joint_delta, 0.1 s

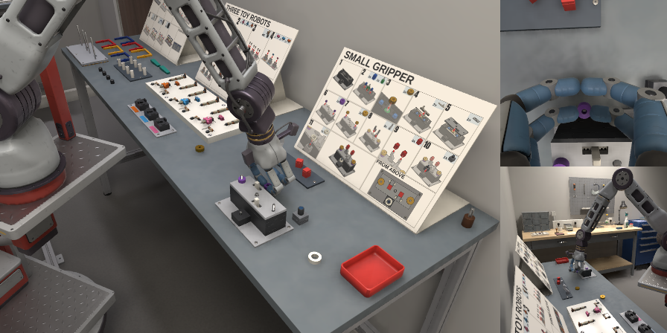R joints -24 36 115 28 18 31, 759 262 34, 14 22 -96, 84 -55 -1, 0, tips 18 -10 128, 18 5 127, -18 14 130, -18 -14 130. Torso joints 439. Camera 1029 -471 619, -34 75 -56, 91 41 0

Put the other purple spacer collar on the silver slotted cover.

R510474494464537494500t500499500i500500499m500493497r500506497
